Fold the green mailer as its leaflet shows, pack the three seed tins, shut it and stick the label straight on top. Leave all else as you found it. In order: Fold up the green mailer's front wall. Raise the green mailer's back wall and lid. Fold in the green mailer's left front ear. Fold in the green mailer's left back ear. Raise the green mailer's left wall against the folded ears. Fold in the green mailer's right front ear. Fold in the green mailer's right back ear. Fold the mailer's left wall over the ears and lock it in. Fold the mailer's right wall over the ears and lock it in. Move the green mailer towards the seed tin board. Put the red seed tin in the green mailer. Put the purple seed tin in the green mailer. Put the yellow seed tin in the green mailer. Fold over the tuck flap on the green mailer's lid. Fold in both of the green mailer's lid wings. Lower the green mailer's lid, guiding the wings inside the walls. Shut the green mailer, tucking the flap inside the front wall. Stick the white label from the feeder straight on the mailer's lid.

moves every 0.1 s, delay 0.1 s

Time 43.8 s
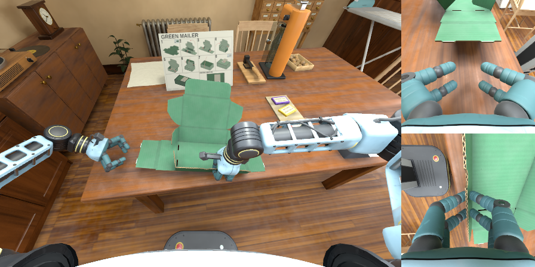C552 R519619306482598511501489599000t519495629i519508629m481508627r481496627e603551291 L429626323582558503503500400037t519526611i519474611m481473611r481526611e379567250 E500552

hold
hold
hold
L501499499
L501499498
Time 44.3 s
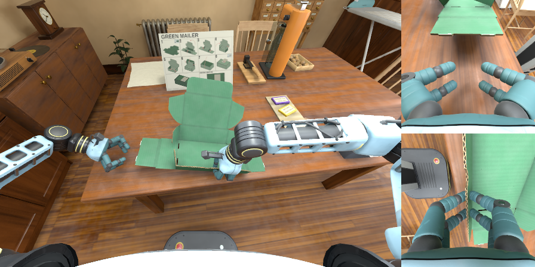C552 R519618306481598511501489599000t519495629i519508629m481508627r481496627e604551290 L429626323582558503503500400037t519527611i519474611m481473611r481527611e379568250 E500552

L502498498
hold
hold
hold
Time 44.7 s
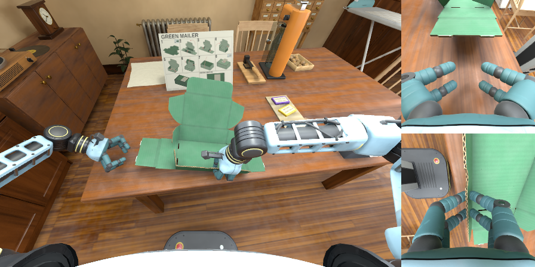C552 R519619306481598511501489599000t519495629i519508629m481508627r481496627e605551290 L430625323582558503503500400037t519527611i519474611m481473611r481527611e379567250 E500552

L513503499t500502501i500498501m500499501r500502501e501501504
L525506500
L535508501m500499501r500502501
L536507501500501500500t500501501r500501501
L531506500
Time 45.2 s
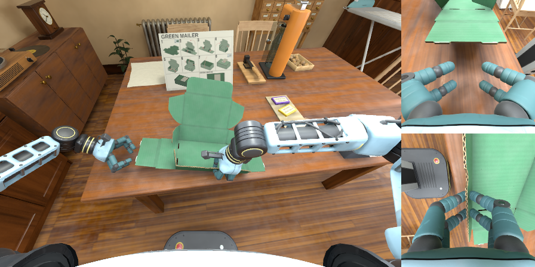C552 R519618306481598511501489599000t519495629i519508629m481508627r481496627e605551290 L436627323582558503503500400040t519528612i519472612m481472612r481527612e380568251 E500552

R500501499500500500500 L526505499
R497505499500500495500 L522504499
R494510499500500490500 L519503499
R491514499500500486500 L516501500
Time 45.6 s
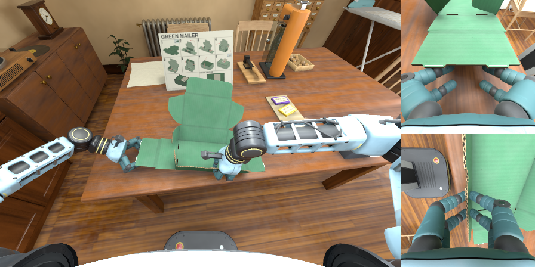C552 R519619306483598511501489599000t519495629i519508629m481508627r481496627e603552291 L446629324582558502502500400041t519529613i519472612m481472612r481528612e381572253 E500552

R491515499500500485500 L513498500
R494514499500500489500 L513492499
R498512499 L514487499
L517485499
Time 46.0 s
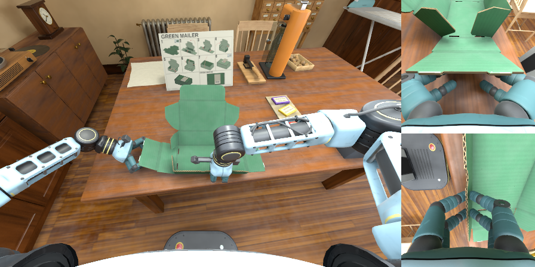C552 R517624306499599511499489599000t519495629i519508629m481508627r481496627e592552298 L451629324582557502502500400041t519529613i519472612m481472612r481528612e382573254 E500552

L523487500
L535489501
R501508501 L546492502
L550498502i500499501
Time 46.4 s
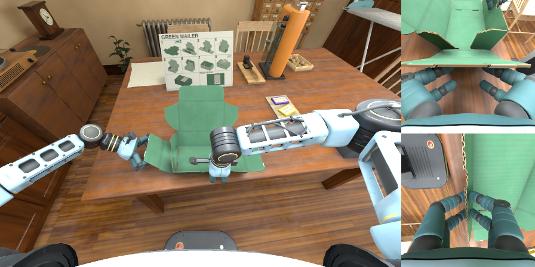C552 R516624306500599512499488599000t519495629i519508629m481508627r481496627e591553299 L458625324582558502502500400041t519528613i519472612m481472612r481528612e383573256 E500552

L545506501
L534510501
L523508500
L513505500
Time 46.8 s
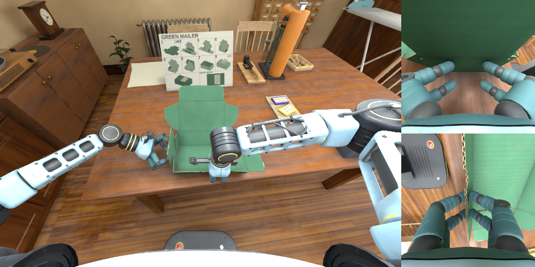C552 R516624306500599512499488599000t519495629i519508629m481508627r481496627e591553299 L473625325582558502502500400041t519528613i519472613m481472612r481528612e387579261 E500552

L504502500
L490501500e495493497
L475500500
L459501500
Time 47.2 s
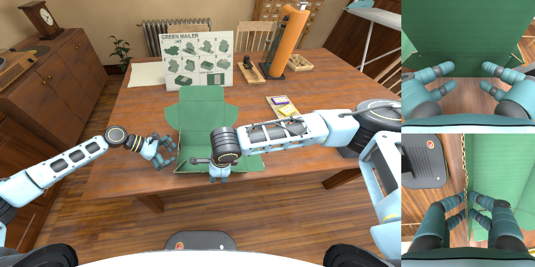C552 R516624306500599512499488599000t519495629i519507629m481508627r481495627e591553299 L475626325582557502502500400041t519528613i519472613m481472612r481528612e388580262 E500552

L449502499
L445501499
Rt500519489i500472482m500476485r500524484 L444497499
R501505501t500507497i500490495m500491496r500509496 L447488498i500501499
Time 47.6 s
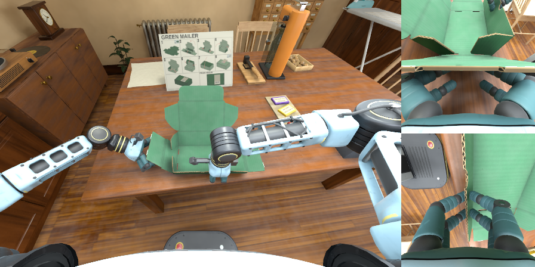C552 R516624306500599512499488599000t519495629i519507629m481508627r481495627e591553299 L459627324582558502503500400041t519528613i519471613m481472612r481528612e383575257 E500552

R501502501t500499500i500501500m500501500r500499500 L452478496500500501500
Rt500497500i500503500m500503500r500497500 L466463493500500504500
R501502500t500495500i500505500m500505500r500496500 L483451490501500508500t500497497i500503497m500503497r500497497
Rt500479501i500519501m500521502r500480502 L502444487502499514500
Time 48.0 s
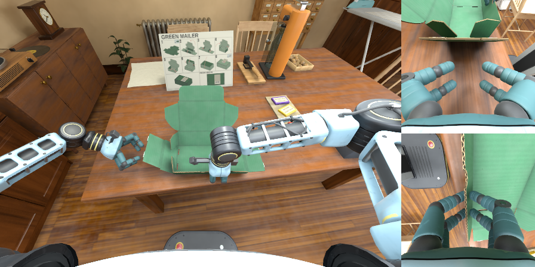C552 R516624306500599511499489599001t519493629i519509629m481510627r481493628e591553299 L443620323581559503503500400041t519528613i519472612m481472612r481528612e379566251 E500552

Rt500466501i500532501m500534503r500466502 L516445484502499519500
Rt500461501i500539502m500541503r500459503 L532456481502499522500t500496498i500506497m500506497r500494497
R501498499t500461501i500541501m500540502r500458502 L544470479502499522500t500499500i500501500m500501500r500499500
R501491498500500502500t500476501i500528500m500527500e503492499 L553485479503499522500
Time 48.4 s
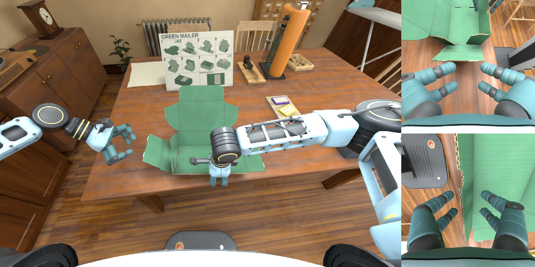C552 R516624306500599511499489599059t519461631i519536631m481538631r481465631e591553299 L445603318567574505504503400034t519525610i519475610m481475609r481525609e376555246 E500552

R502482497500500504500t500485500i500517499m500515499r500482499 L557495478503499522500m500498501r500502501e517532542
R507472495499499511500t500494499 L557505478503498522500t500501500i500499500e527536554
R515466495498499518500 L556513479503498523500e537536562
R528469499497499523500 L553523479503498523500
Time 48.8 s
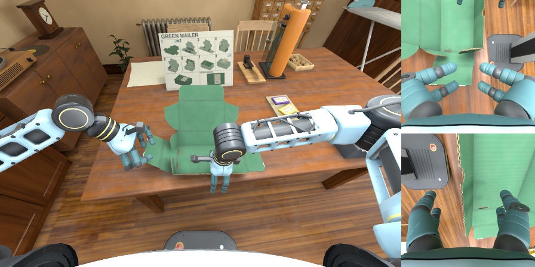C552 R517619305496599510499489599112t518435632i519565631m481565631r481436632e594549297 L463600311546589507503506400033t519525610i519476610m481476610r481524610e381564258 E500552

R540476504497499524500i500501500 L550529479504498523500
R548487509497498524500r500499500 L545532480504498523500
R552496511498498524500 L541533481503498522500
R553502511498498524500 L535529483503498519500e558513538
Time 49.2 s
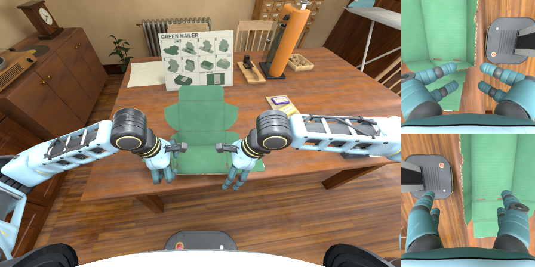C552 R527610306469595506500493600112t518434631i519566631m481566631r481435631e616549278 L480610304519597511503511401034t519525610i519475610m481475610r481525610e397576279 E500552

R553507511498499524500 L528524486502499515500e547503529
R552513508498499524500 L517515491502500509500e528497518
R549519505498499524500
R540527501498498524500
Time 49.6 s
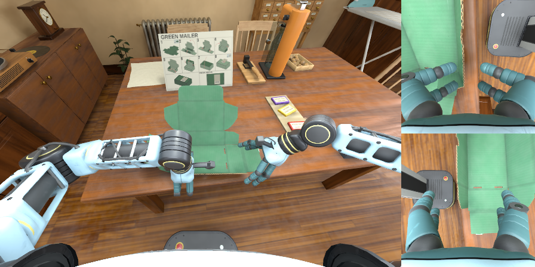C552 R544612310442582502499497600112t518434631i519566631m481566631r481434631e627551254 L489619300500599514503514401034t519525610i519475610m481475610r481525610e414579290 E500552

R529533498498498524500
R516534498498498524500
R506530499499499523500
R500519500500500516500
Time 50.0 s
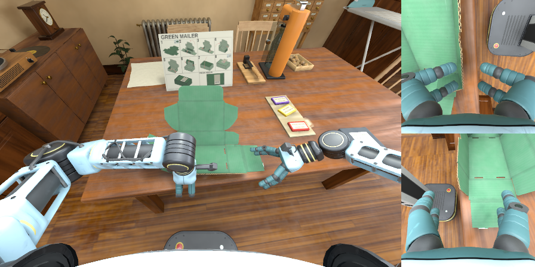C552 R556622310421562498498500600112t518434631i519566631m481566631r481434631e628553249 L490619300499599514502514401034t519525610i519475610m481475610r481525610e415578291 E500552

R498509499500500508500
hold
hold
hold
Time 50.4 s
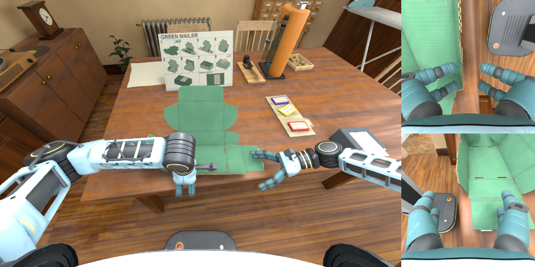C552 R556627310413550498498500600112t518434631i519566631m481566631r481434631e627556252 L490619299499599514502514401034t519525610i519475610m481475610r481525610e415578291 E500552

hold
hold
R498498500 L498500499
R497498500 L497500499
hold
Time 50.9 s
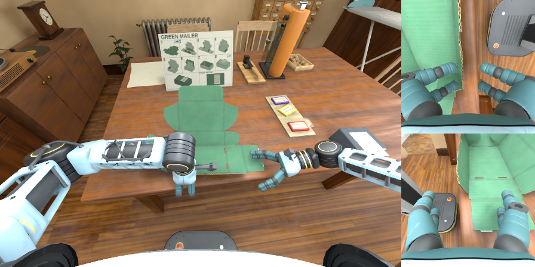C552 R556627310413550498497500600112t518434631i519566631m481566631r481434631e627556252 L490620299499599514502514401034t519525610i519475610m481475610r481525610e415578291 E500552

R498499499 L498500500
hold
hold
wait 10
Rt500511500i500489500m500490500r500511500 L499509504502500500500t500496499i500504499m500504499r500496499
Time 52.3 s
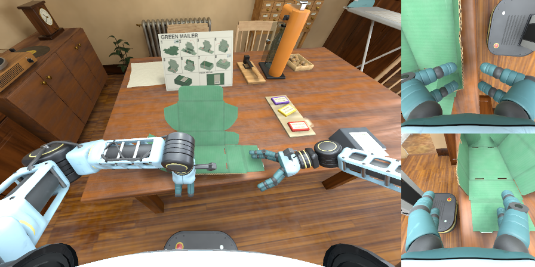C552 R555626310413550498497500600112t518434631i519566631m481566631r481434631e627556252 L489620300499599514502514401034t519525610i519475610m481475610r481525610e415578290 E500552

Rt500512500i500488500m500488500r500512500 L498518509505500500500
Rt500511500i500489500m500489500 L498522511506500500500t500496500i500505500m500504500r500496500
Rt500510499i500490499m500490499r500509499 L498520510507500500500t500495500i500505500m500505500r500495500
Rt500504500i500496500m500497500r500504500 L499518508507500499500t500495500i500505500m500505500r500495500
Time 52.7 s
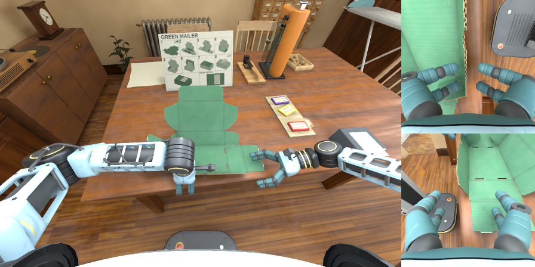C552 R555626310413550498497500600092t518446631i519555632m481554632r481445632e627556252 L489625303499598519502519402026t519521609i519479609m481479609r481521609e414580289 E500552

Rt500504500i500496500m500496500r500504500 L499516507507500500500t500495500i500505500m500505500r500495500
Rt500502500i500497500m500497500r500504500 L499511505t500495500i500505500m500505500r500495500
Rt500509501i500488501m500488501r500511501 Lt500495500i500505500m500505500r500495500
Rt500501500i500498500m500498500r500503500 Lt500495500i500505500m500505500r500495500
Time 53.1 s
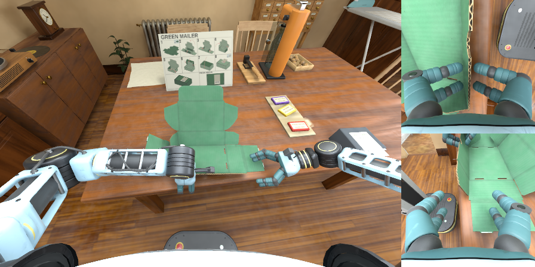C552 R555626310413550498497500600082t518452631i519549631m481549631r481451632e627556253 L489630305498597525502525403013t519515609i519485609m481485609r481515609e414581288 E500552

Rt500510500i500486500m500486500r500514500 Lt500495500i500505500m500505500r500495500
Rt500497499i500503499m500503499r500497499 Lt500495500i500505500m500505500r500495500
Lt500495500i500505500m500505500r500495500
R498499499 L498500497500502499500t500495500i500505500m500505500r500495500
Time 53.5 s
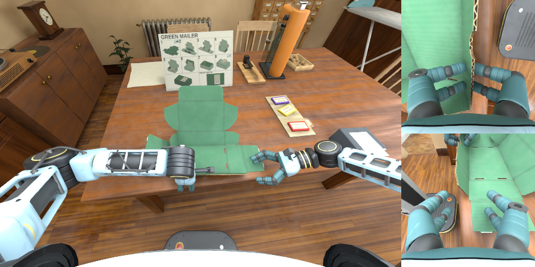C552 R555626310413550498497500600069t519457631i519542632m481542632r481458632e627556252 L489630305499597526502526403002t519509609i519491609m481490609r481510609e414581288 E500552

R497499499500501500500 L497501495500503499500t500499500i500501500m500501500r500497500
R495499498 L497505495500503500500t500495495i500508493m500508493r500493493
R495498498 L497509497t500490490i500516485m500515486r500486486
R495498498501501500500 L499508500496501500500t500487486i500520479m500519480r500481480
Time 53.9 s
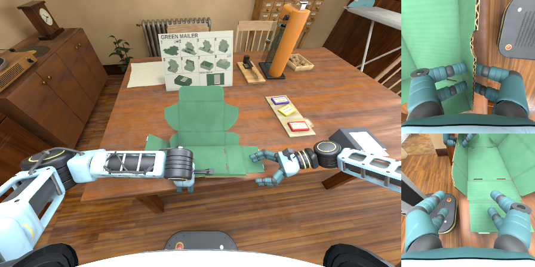C552 R554626310413550498498500600078t519453631i519547631m481547631r481453631e627556252 L489631304500597526500526403000t519507609i519492609m481492608r481507609e412581288 E500552

R496498499 L499505502492500500500t500488488i500519482m500518483r500482482
R495499499500502500500 L499504504488500500500t500488489i500518483m500517484
R496499499 L499504504487500500500i500518484m500517485
R496499499 L499504504486501500500
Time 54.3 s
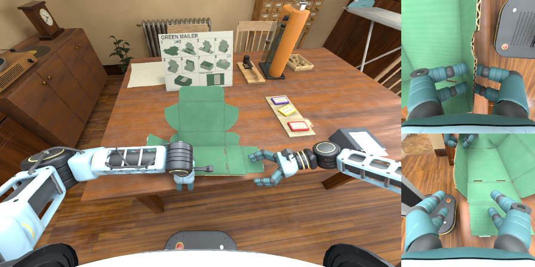C552 R553626310413550500500500600078t519453631i519547631m481547631r481453631e627556252 L489631306500598518500518402000t519506607i519493607m481493607r481507607e413581288 E500552

R496499499500501500500 L499504504487501500500
L499505503490500500500
hold
hold
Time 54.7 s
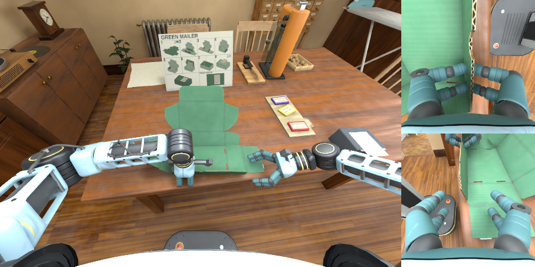C552 R552626310413550501501500600078t519453631i519547631m481547631r481453631e627556252 L489631307500600506500506400000t519506607i519493607m481493606r481506607e413580289 E500552

hold
R490501503
R481504507500499500500t500498500i500503500m500503500r500498500
R475506510
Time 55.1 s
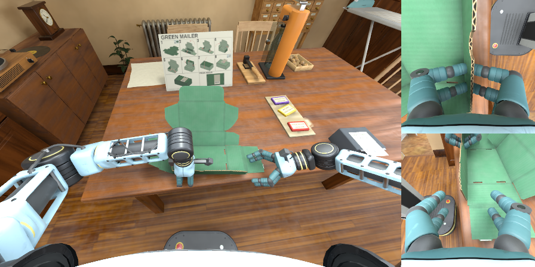C552 R551626310413550501501500600078t519453631i519547631m481547631r481453631e627556253 L488631307500600505500505400000t519506607i519493607m481493606r481506607e414580289 E500552

R475506513i500502500m500502500
R481502517
R488498523
R491495527
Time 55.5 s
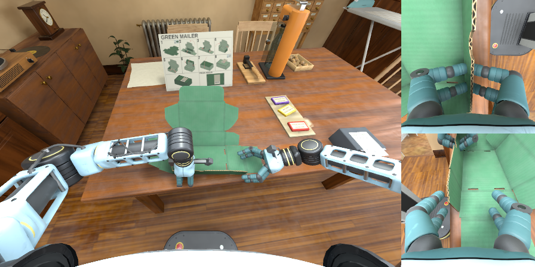C552 R543628315413550500500500600082t519451631i519549631m481549631r481451631e625559259 L489631307500600505500505400000t519506607i519493607m481493606r481506607e414580289 E500552

R489495528e490502523
R483495524e489504523
R475496518500499499500t500501501e489507520
R467498509500497499500e487509520 Le501499501
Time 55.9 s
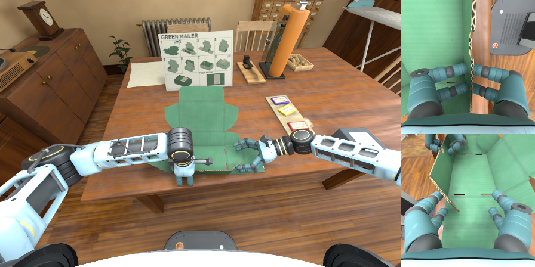C552 R539626324413549499499500600084t518449631i519549631m481549631r481451631e621561267 L488630307500600505500505400000t519506607i519493607m481493606r481506607e414580289 E500552

R462499502500495500500
R462501496501493500500
R467501493501493500500
R477501494500495500500
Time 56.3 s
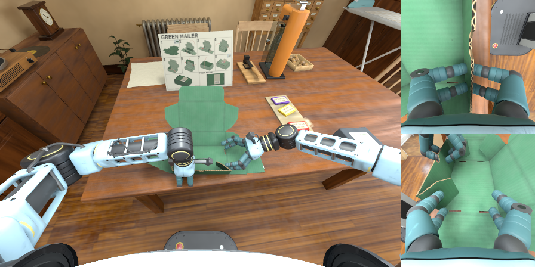C552 R527626325413550494493500600082t518451631i519549631m481549631r481451631e617564274 L489631307500600505500505400000t519506607i519493607m481493606r481506607e413580289 E500552

R489500496500497500500
R509498500
R528496502
R543494502t501499499
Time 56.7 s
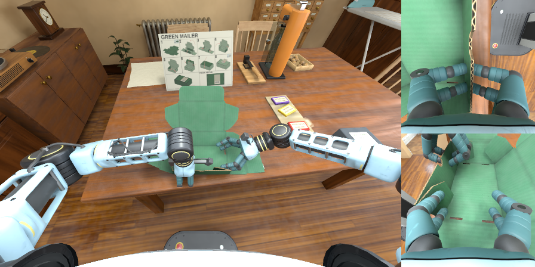C552 R525626324414550490489500599082t518451632i519549631m481549631r481451631e615565276 L489630307500600505500505400000t519506607i519493607m481493606r481506607e414580289 E500552

R550492501499500500500e514489482
R551488501494501498500
R550484504487501497500
R545479510482502496500t499500500
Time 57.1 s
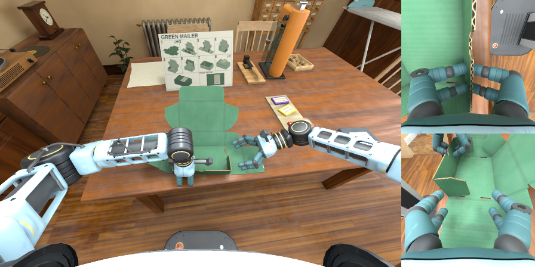C552 R542623324414550489490503599083t519450631i519549631m481549631r481451631e620561270 L489631307500600505500505400000t519506607i519493607m481493606r481506607e413580289 E500552

R539477519479502496500
R529485530478502495500
R518498538478502495500
R499510539478502495500e459521546
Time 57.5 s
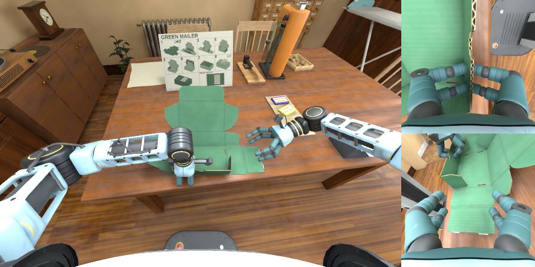C552 R555617332416551479493527596083t518450631i519549631m481549631r481451631e619559273 L488631307500600506500506400000t519506607i519493607m481493606r481506607e413580290 E500552

R482516533479502495500e453527544
R467513520478502495500e456526533
R461506507480503495500e468521522
R467498492486502496500
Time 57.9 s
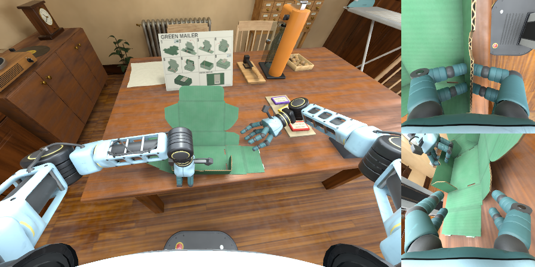C552 R550621341419548468497551586083t518450631i519549631m481549631r481451631e604566287 L489630307500600505500505400000t519506607i519493607m481493606r481506606e414580289 E500552

R478492481493502498500
R487488474
R488487472
R483487474
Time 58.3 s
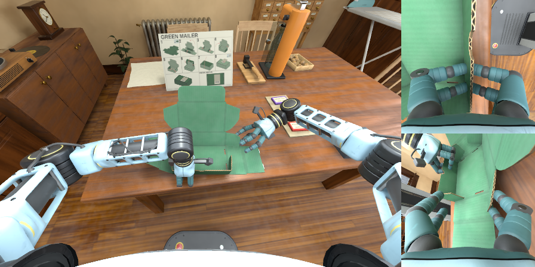C552 R542619335419548465500559581084t518450631i519551631m481550631r481451631e605568285 L489630307500600505500505400000t519506607i519493607m481493606r481506606e414580289 E500552

R476489478
R469491484
R465494490i500497501
R463499498
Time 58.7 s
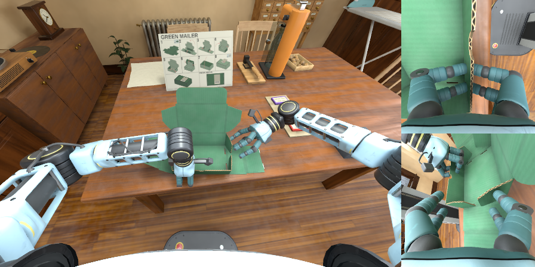C552 R535615328419548466500559581085t518450631i519552631m481550631r481451631e610567281 L488630307500600505500505400000t519506607i519493607m481493606r481506606e413580289 E500552

R466503504i500496501e484503515
R477504505
R488502503
R496500501500500500500
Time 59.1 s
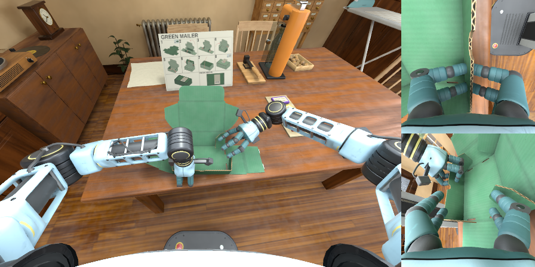C552 R525616329419547465500559581081t518450631i519548632m481550631r481451631e606568285 L489630307500600505500505400000t519506607i519493607m481493606r481506606e414580289 E500552

R499500500
hold
Ri500501499
R498501500i500502499
R498500500
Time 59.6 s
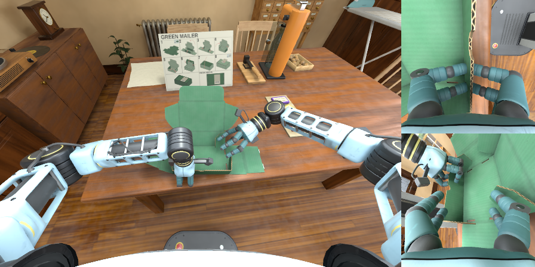C552 R524616329419547465500559581081t518450631i519547632m481550631r481451631e605568285 L489630307500600505500505400000t519506607i519493607m481493606r481506606e414580289 E500552

R506497495i500503500
R517493490
R528492488
R535493491i500502500
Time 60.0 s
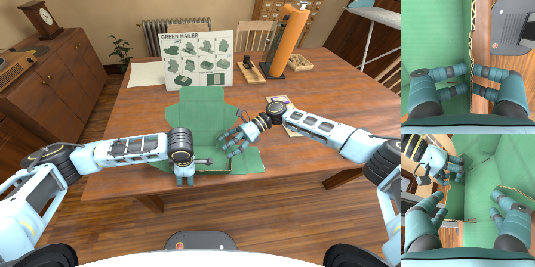C552 R526615328419547465500559581083t518450631i519549631m481550631r481451631e607567284 L489630307500600505500505400000t519506607i519493607m481493606r481506606e414580289 E500552

R540497497
R540500501500499500500i500500499
R530500502501498500500i500499500
R517497501503496499500t500506499i500494500m500494499r500506499
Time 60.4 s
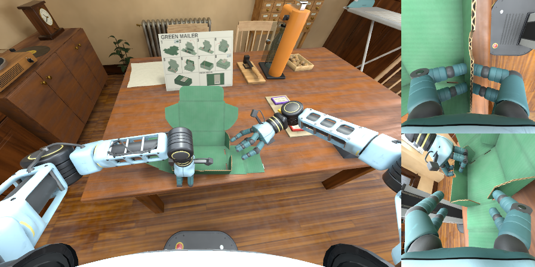C552 R539614327419547465500559581084t518450631i519551631m481550631r481451631e613566279 L489630307500600505500505400000t519506607i519493607m481493606r481506606e414580289 E500552

R507494501507491499500t500513489i500486488m500488488r500512488
R504492500511486498500t500515486m500487487r500513487
R503491500514482498500t500516484i500483483m500484483r500516483
R504490500515481497500t500509491i500490491m500490491r500509491
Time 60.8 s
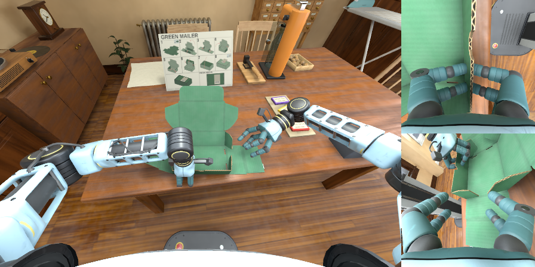C552 R544612327423550462493553584060t518463622i519539624m481539624r481461624e613565279 L489630307500600505500505400000t519506607i519493607m481493606r481506606e414580289 E500552

R504489500516481497500t500504499i500491497m500491497r500509497e495489510
R503489500516481498500t500502497i500497496m500496496r500503496
R500491500516481498500t500505497i500493497m500492497r500508497
R496493500515481498500t500513493i500483491m500482491r500518491
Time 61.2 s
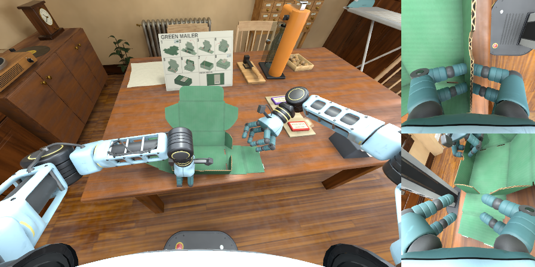C552 R546609327433560456475537589040t519471615i519528615m481528615r481472615e611561282 L489630307500600505500505400000t519506607i519493607m481493606r481506606e414580289 E500552

R492497500515481497500t500502499i500497498m500497498r500503498
R488501500515481497500t500505496i500490493m500491493r500509493
R487504500516482497500t500493501i500509501m500510501r500490501
R487504499516482498500
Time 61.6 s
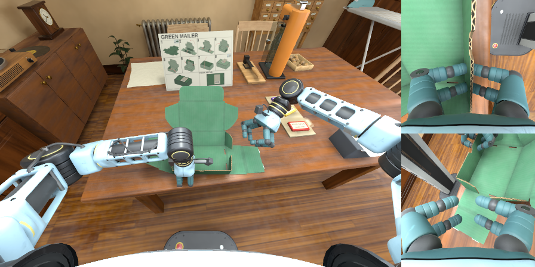C552 R545608327445570454455522587024t519479610i519519610m481518609r481482610e609560285 L489630307500600505500505400000t519506607i519493607m481493606r481506606e414580289 E500552

R487505499516482498500t500494502m500509503r500491503
R487505499515481498500
R487505499515481498500t500499501
R487504499515481498500e493495507
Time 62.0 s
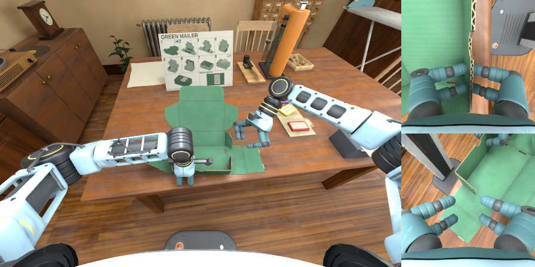C552 R541610327457579457437508578036t519474611i519526611m481526611r481474611e606559287 L489630307500600505500505400000t519506607i519493607m481493606r481506606e414580289 E500552

R488504499516482498500e495493506
R488503499516482498500
R489504499516482497500
R490503499516481497500
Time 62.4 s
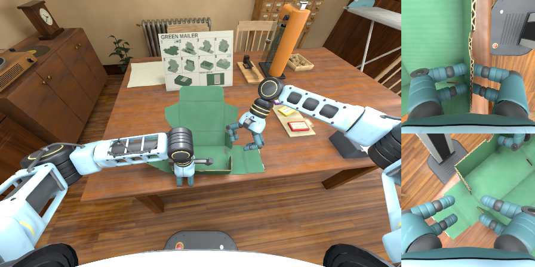C552 R537612327468588464422496562038t519473611i519527611m481526611r481473611e605557289 L489630307500600505500505400000t519506607i519493607m481493606r481506606e414580289 E500552

R490503499516481498500 L499505500498501501500
R491503499515481498500 L499505501497501501500
R492502499515482498500 L499505502
R492502498515482498500 L499505502497500500500
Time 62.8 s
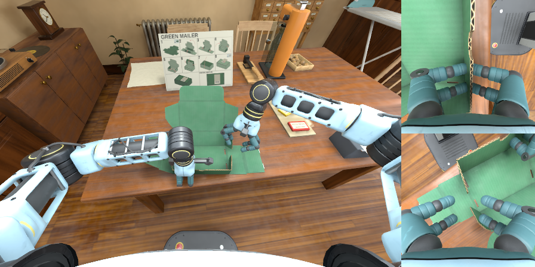C552 R534613327477594475410489541038t519473611i519527611m481526611r481473611e604556290 L489630307500600504499504400000t519505606i519493607m481494606r481506606e414579290 E500552

R493502498516482498500 L499505503497500500500
R493502498516481498500 L499505503497500500500
R494502499516481498500 L499505503t500490492r500484486
R494502499514482498500
